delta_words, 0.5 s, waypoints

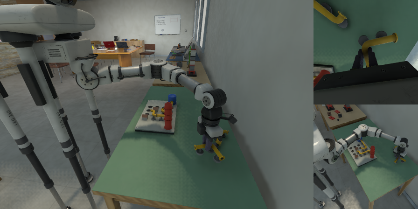R 198 454 456, 1 100 -1, 19 -1 -98, 15. Base. Camera 538, -2 47 88, 100 3 0

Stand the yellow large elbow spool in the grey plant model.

R left 36 up 25 away 194 cw 8 close 15 B500500500
